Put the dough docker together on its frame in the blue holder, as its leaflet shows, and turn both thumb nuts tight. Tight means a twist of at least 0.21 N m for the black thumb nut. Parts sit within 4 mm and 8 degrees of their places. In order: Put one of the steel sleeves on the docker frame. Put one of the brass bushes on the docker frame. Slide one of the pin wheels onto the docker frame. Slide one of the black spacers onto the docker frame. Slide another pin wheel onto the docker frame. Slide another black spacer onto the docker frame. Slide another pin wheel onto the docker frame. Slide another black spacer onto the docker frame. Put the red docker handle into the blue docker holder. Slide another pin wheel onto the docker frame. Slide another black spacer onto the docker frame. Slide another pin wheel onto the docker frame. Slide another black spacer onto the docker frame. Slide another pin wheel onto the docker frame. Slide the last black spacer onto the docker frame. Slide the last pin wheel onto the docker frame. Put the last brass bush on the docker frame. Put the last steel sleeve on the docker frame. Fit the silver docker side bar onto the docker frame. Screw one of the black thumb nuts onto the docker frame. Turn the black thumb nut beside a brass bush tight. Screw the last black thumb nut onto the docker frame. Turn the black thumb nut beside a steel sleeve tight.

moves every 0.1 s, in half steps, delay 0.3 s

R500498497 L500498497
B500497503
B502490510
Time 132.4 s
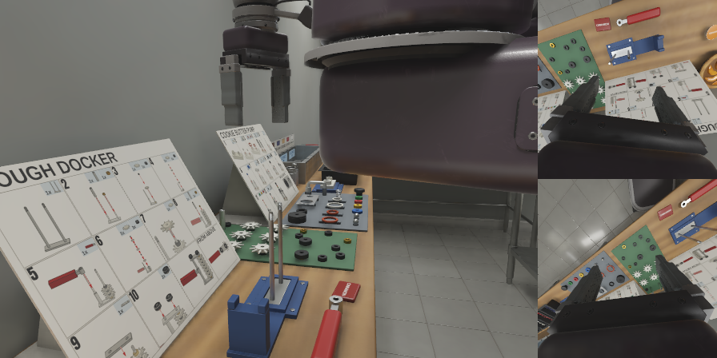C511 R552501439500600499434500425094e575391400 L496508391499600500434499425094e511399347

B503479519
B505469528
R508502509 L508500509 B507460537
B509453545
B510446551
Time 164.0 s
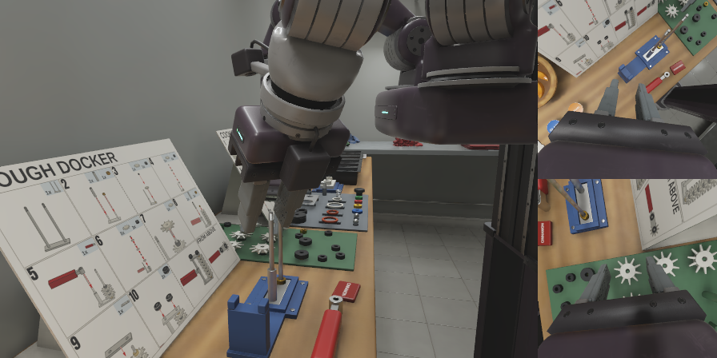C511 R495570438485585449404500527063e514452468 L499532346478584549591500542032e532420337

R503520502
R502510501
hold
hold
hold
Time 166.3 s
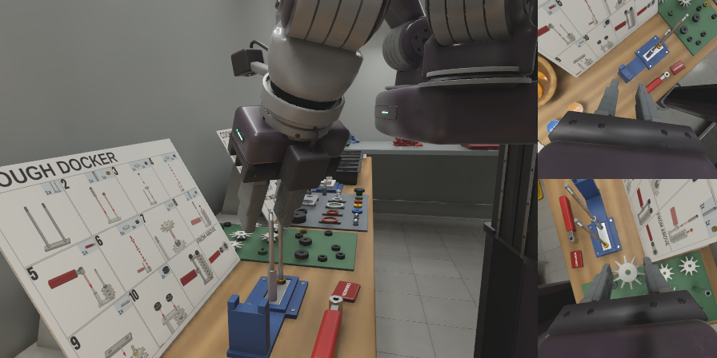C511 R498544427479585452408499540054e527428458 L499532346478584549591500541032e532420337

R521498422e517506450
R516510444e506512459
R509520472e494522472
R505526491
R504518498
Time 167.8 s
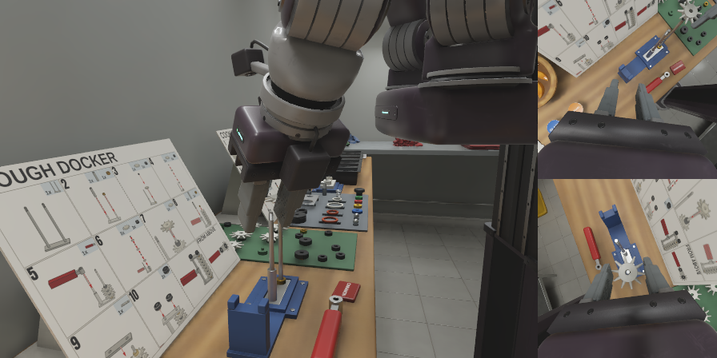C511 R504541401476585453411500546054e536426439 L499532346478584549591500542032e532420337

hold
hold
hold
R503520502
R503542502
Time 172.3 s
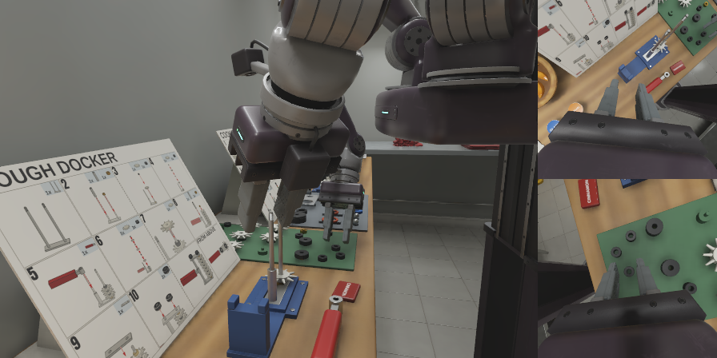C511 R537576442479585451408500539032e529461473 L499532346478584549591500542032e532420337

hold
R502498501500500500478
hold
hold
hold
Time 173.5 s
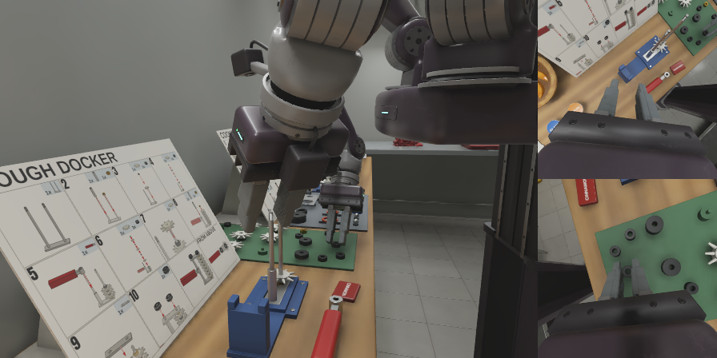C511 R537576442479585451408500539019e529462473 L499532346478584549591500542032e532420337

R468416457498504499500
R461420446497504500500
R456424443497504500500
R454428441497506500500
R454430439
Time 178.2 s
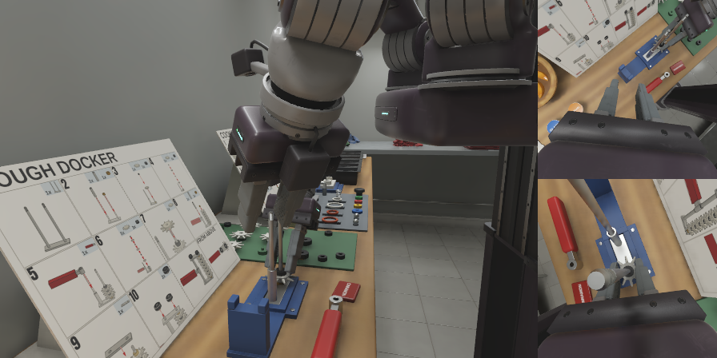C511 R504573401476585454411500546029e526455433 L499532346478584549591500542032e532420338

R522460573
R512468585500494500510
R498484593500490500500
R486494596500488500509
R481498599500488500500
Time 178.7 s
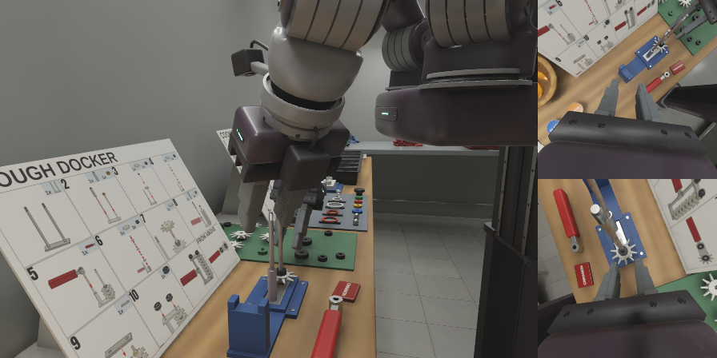C511 R509565413476585453411500545033e526448440 L499532346478584549591500541032e532420338

R482500600501488498508
R482500600501488498500
R484502594500488500508
R485506587502488501500
R487516569503490500500
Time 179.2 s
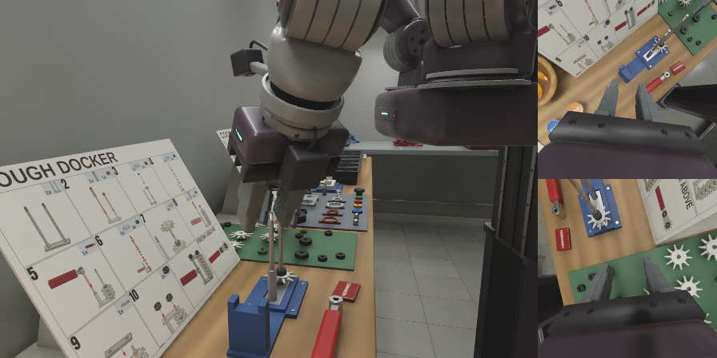C511 R504564439482585450406500535056e519446466 L499532346478584549591500542032e532420338

R494530541
R498528519
R501512506
R502502501
hold
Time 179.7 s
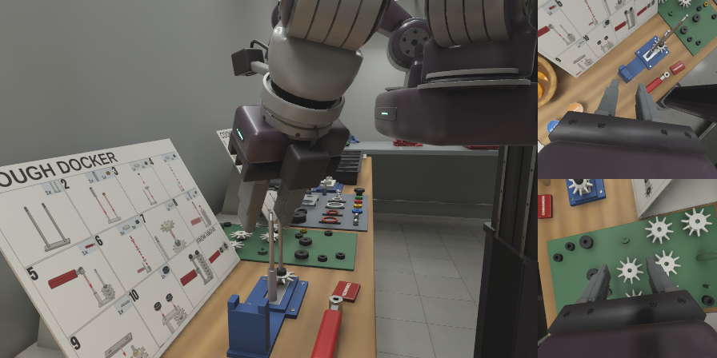C511 R501569457486585449404501527064e516450484 L499532346478584549591500542032e532420338

hold
R503516500 Le492494494
R502532497499498502500
R502536497
R503530500
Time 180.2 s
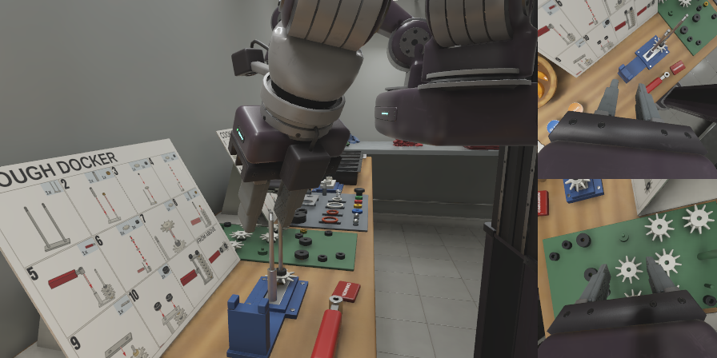C511 R501570457486585449404500528064e516452485 L499532346478584549591500542032e532420338

R503518500
R502510501
hold
R502500501
R502498501500500500478
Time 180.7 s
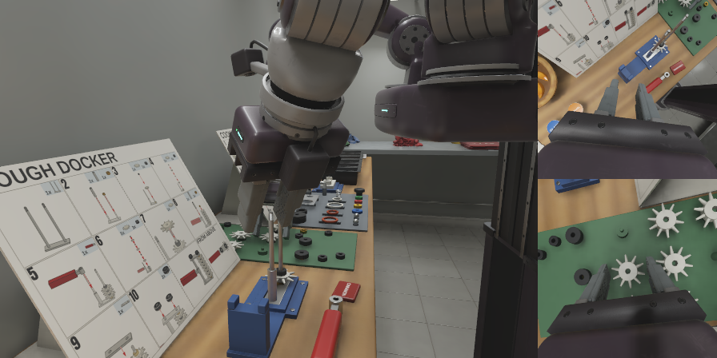C511 R501578456486585449404500527064e515460485 L499532346478584549591500541032e531420337

hold
hold
hold
hold
R503500500
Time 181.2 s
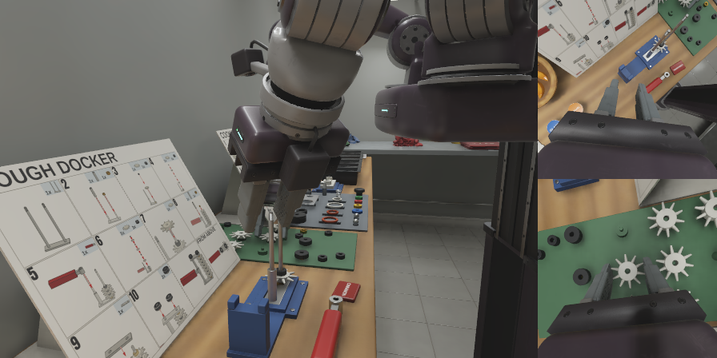C511 R501579456486585449404500527054e515460485 L499532346478584549591500542032e531420337

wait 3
R502478501
R503454500
R505432491
R504416478500502500500
R505412458500506500500
R504418440498512499500
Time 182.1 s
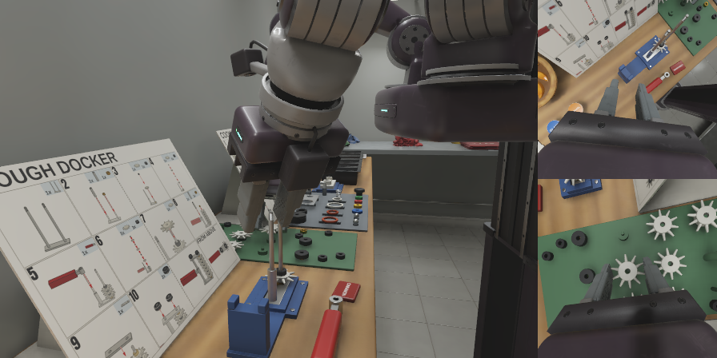C511 R501572456486585449404500527054e515456485 L499532346478584549591500541032e531420337

R506426428498514499500
R506430421497514500500
R507432419497512500500
R509434418497512500500
R508444412497512500500
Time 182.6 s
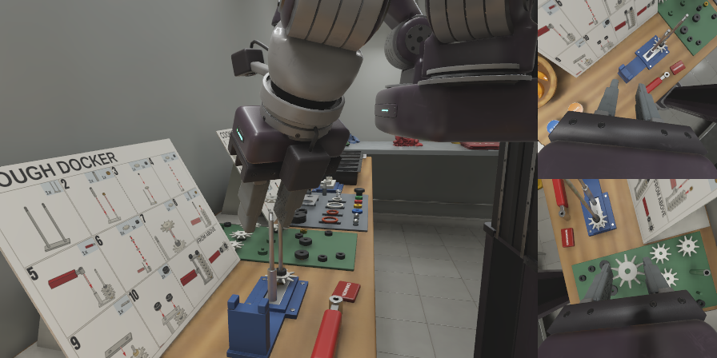C511 R502550441481585452407499536054e522434472 L499532346478584549591500541032e531420337

R509456408498510499500e536466432
R510472403e527482433
R510488403497502500500e521498435
R508502422
R506510444
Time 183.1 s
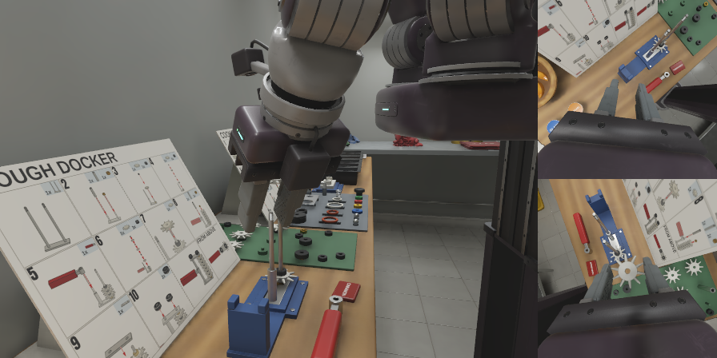C511 R503536420476585454411500545054e533420452 L499532346478584549591500542032e531419337

R503520470
R501524488
R504518498
hold
R502498501
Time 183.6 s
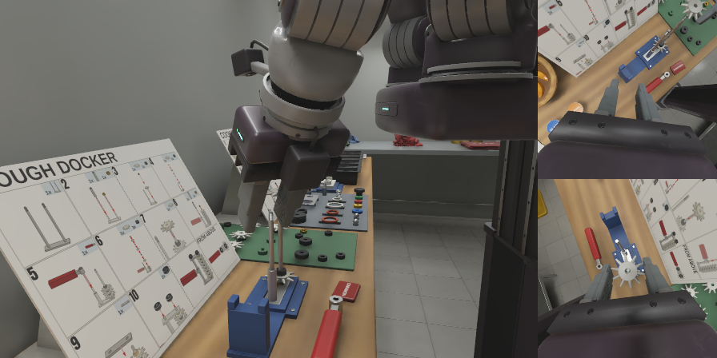C511 R504539401476585453411500546054e536423439 L499532346478584549591500542032e531419337

hold
hold
R500502503
R500504503
R502506501
R502508501
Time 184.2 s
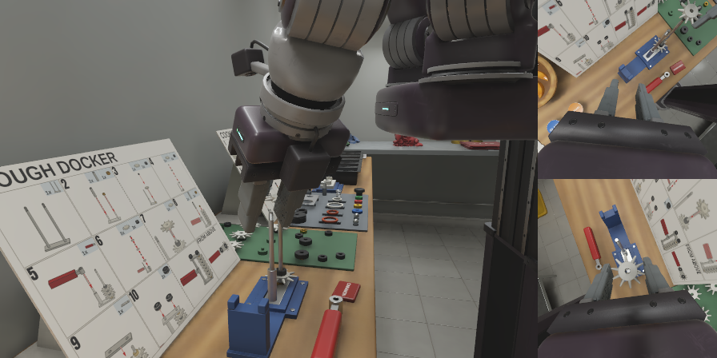C511 R504540401476585453411500546054e535425439 L499532346478584549591500542032e531419337

R503508502
R503498502
hold
hold
hold
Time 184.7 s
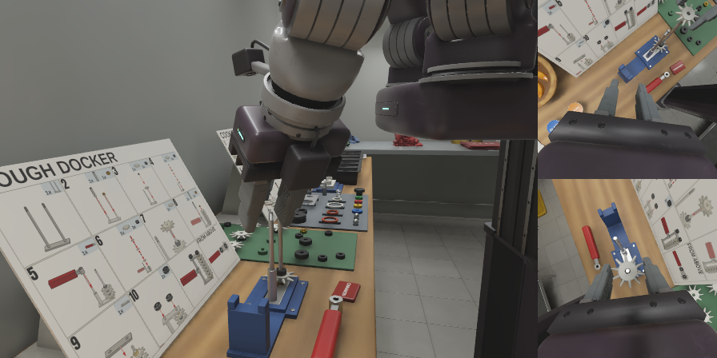C511 R504543401476585453411500546054e534427438 L499532346478584549591500542032e531419337

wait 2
R502500501
R502502501
R503504502
R503504502
R502504501
R502504501
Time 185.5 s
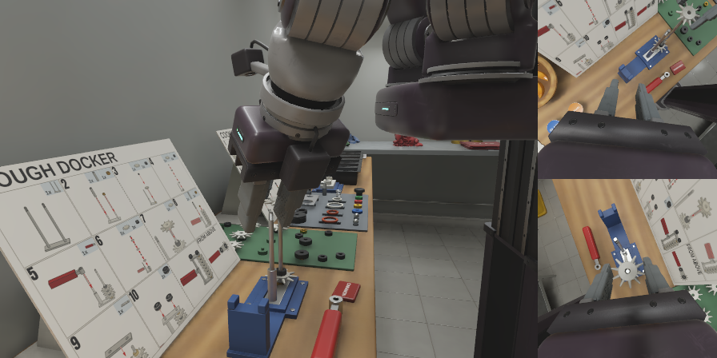C511 R504542401476585453411500546054e535426438 L499532346478584549591500542032e531419337

R502504501
R502502501
R502504501
R503504502
R503504502
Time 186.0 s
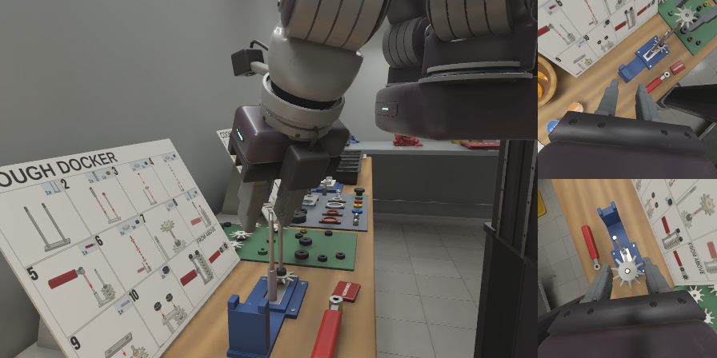C511 R504544401476585453411500546054e534428438 L499532346478584549591500542032e531419337

R503504502
R502504501
R502504501
R502504501
R502504501
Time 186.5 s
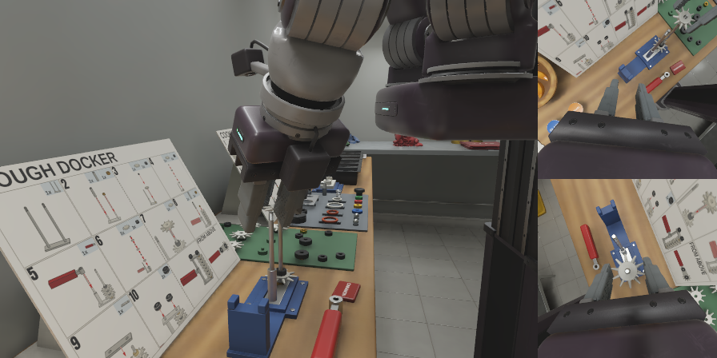C511 R504545401476585453411500546054e534429438 L499532346478584549591500542032e531419337

R503504502
R503504502
R502504501
R502504501
R502504501
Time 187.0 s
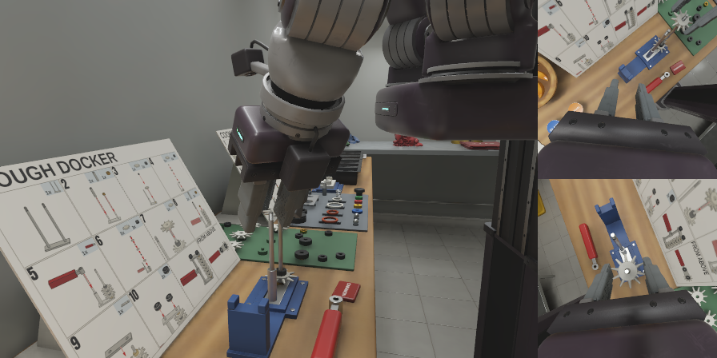C511 R504547401476585453411500546054e533431437 L499532346478584549591500542032e531419337

R502504501
R503504502
R503504502
R502504501
R502504501
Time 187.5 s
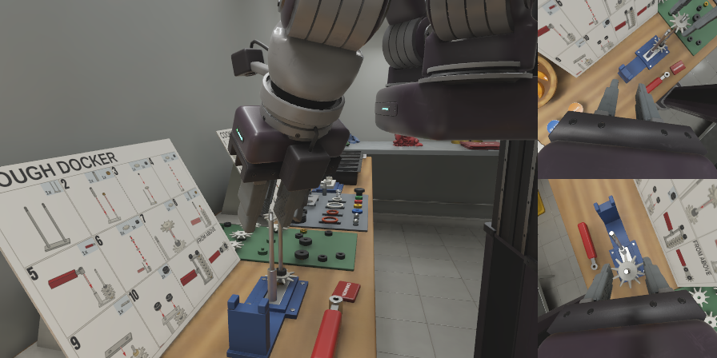C511 R504548401476585453411500546054e533432437 L499532346478584549591500542032e531419337

R503504502
R502504504
R500504503
R502504501
R502504501
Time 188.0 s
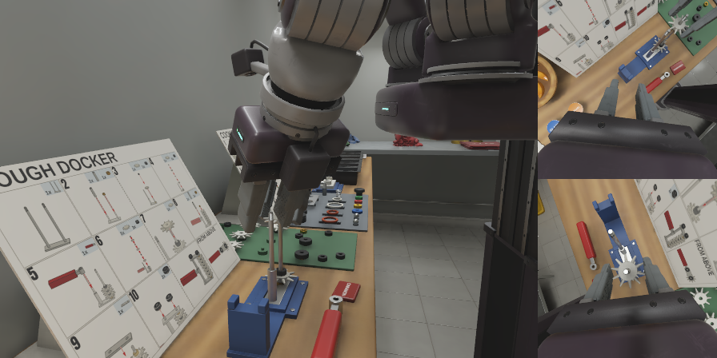C511 R504550401475585453411500546054e532434437 L499532346478584549591500542032e531419337

R502504501
R502504501
R502504501
R502504501
R502504501
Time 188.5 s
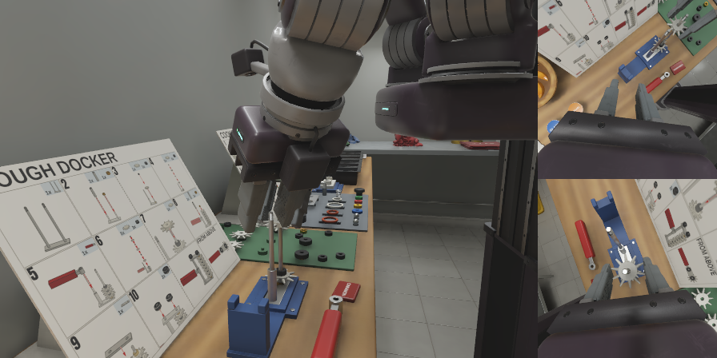C511 R504552401476585453411500546054e532435436 L499532346478584549591500542032e531419337

R502504501
R502504501
R502504501
R502502501
R502502501
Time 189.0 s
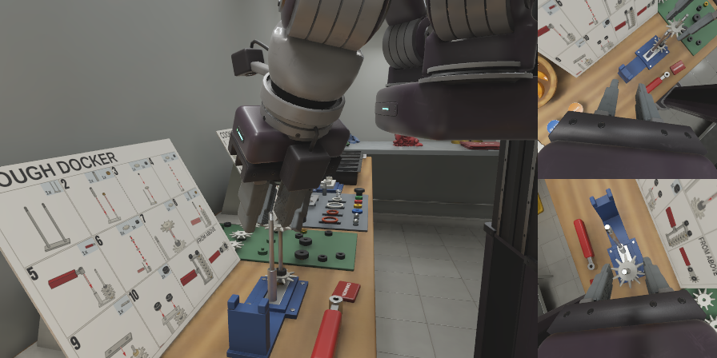C511 R504553401476585453411500546054e531436436 L499532346478584549591500542032e531419337

R502504501
R502504501
R503504502
R503504502
R502506501
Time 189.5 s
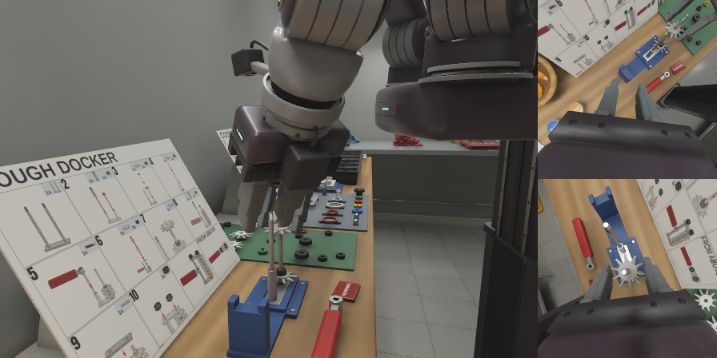C511 R504555401476585453411500546054e531438436 L499532346478584549591500542032e531419337

R502504501
R502504504
R502504504
R502504501
R502504501
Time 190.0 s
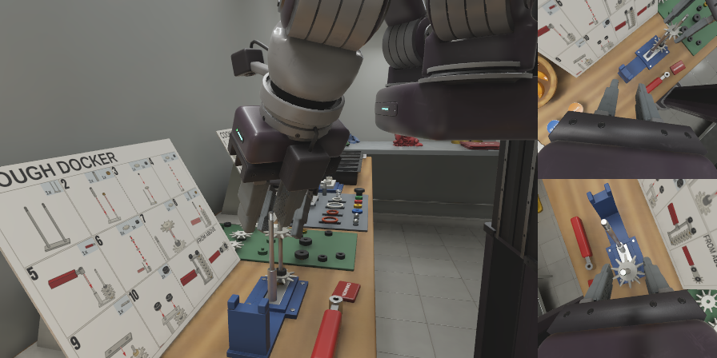C511 R504556401476585453411500546054e530439436 L499532346478584549591500542032e531419337

R502504501
R502504501
R502504501
R502504501
R502504501
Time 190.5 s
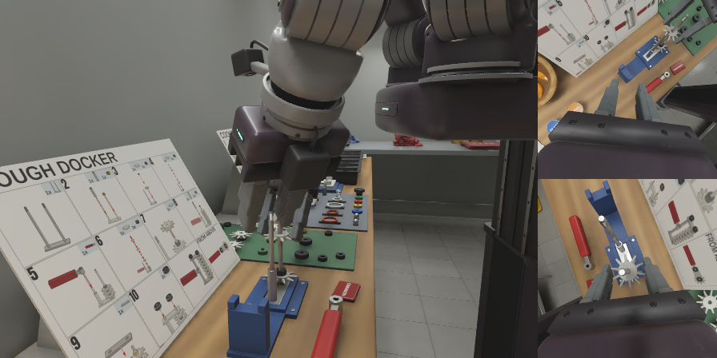C511 R504558401475585453411500546054e530441435 L499532346478584549591500542032e531419337

R502504501
R502502501
R502502501
R502504501
R502504501
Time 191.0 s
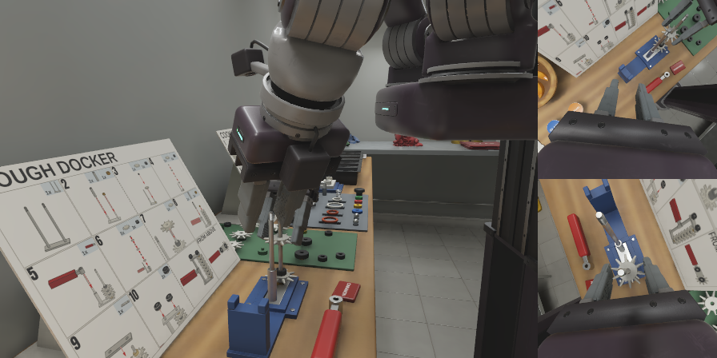C511 R504559401476585453411500546054e529442435 L499532346478584549591500542032e531419337

R502504501
R502504501
R502504501
hold
R502500504
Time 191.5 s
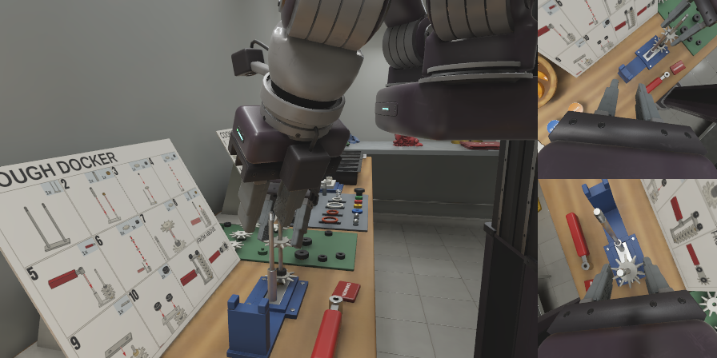C511 R504561401475585453411500546054e529444435 L499532346478584549591500542032e531419337

hold
R502498501
hold
hold
hold
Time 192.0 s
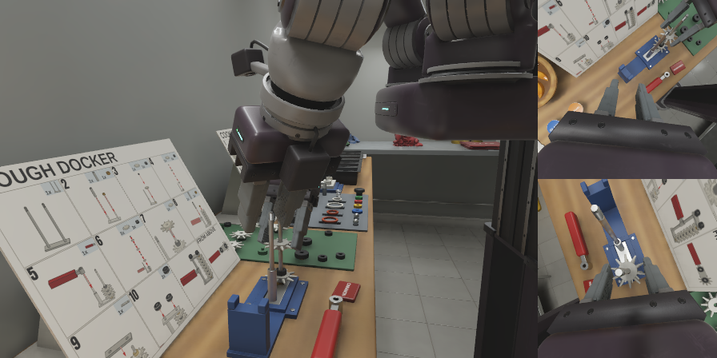C511 R504562401476585453411500546054e529444435 L499532346478584549591500542032e531419337

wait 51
R502520501
R502542501
R502544501
R502536501
R500524503
R502512504
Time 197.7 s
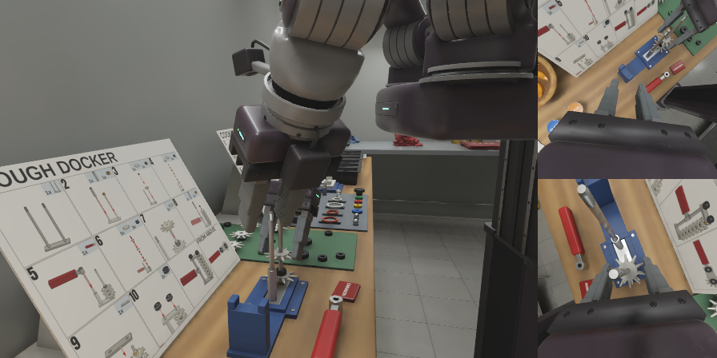C511 R504568401476585453411500546054e528449434 L499532346478584549591500542032e531419337

R502504501
hold
hold
R502498501500500500510
hold
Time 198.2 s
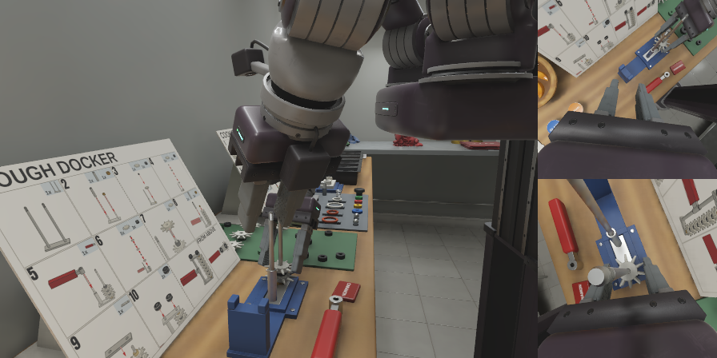C511 R504572401475585453411500546054e527455434 L499532346478584549591500542032e531419337

hold
hold
R505496507
R513482523
R522468543500500500497
R529462566
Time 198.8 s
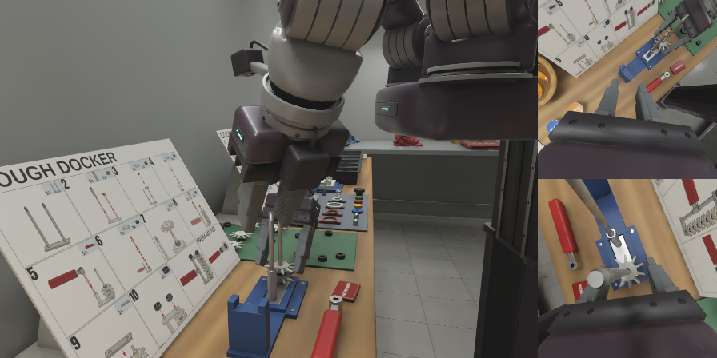C511 R504572401476585453411500546064e527455434 L499532346478584549591500542032e531419337

R529464586500498500493
R525478598500496500500
R520494604500496500493
R517500608501496498500
R516502606501494498493
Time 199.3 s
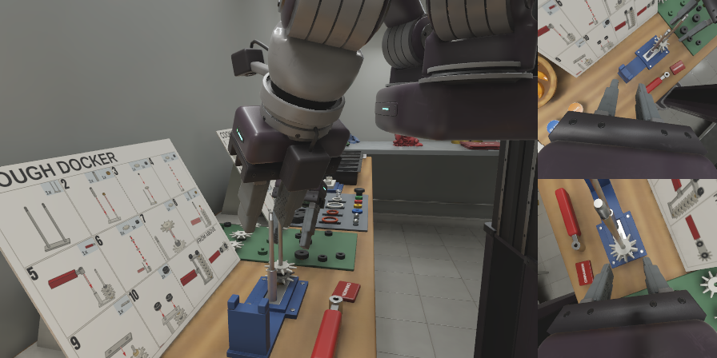C511 R510565415475585453411500546054e527446444 L499532346478584549591500541032e531419337

R516502606
R517502608502496501492
R517504602502494501500
R515508591
R509522563501498498500
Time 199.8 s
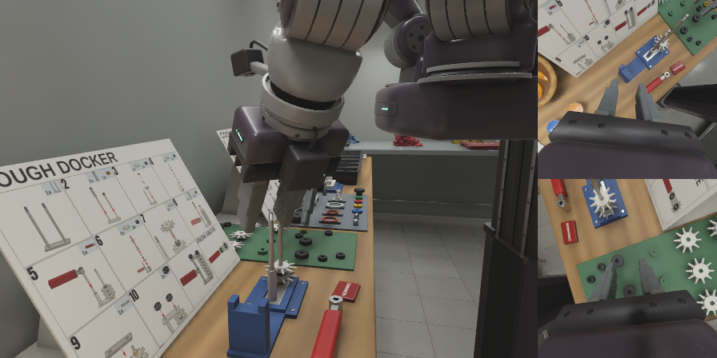C511 R514564443478585451409500542040e524446472 L499532346478584549591500541032e531419337

R507534533
R503524512
hold
hold
hold
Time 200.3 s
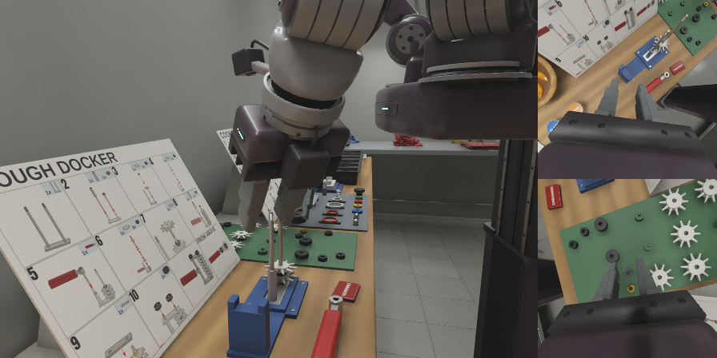C511 R517569462479584450408500539032e526451493 L499532346478584549591500542032e531419337

R508516499
R511534496503500500500
R508538496
R506532499
R503522502
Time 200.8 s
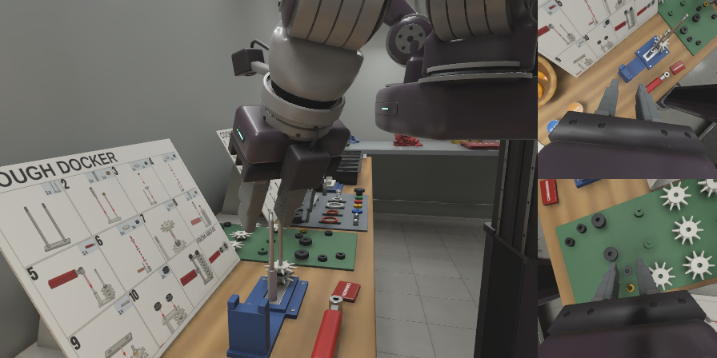C511 R517571463479585451408500539032e526453493 L499532346478584549591500542032e531419337

R502510501
R502502501
hold
R502498501500500500478
hold
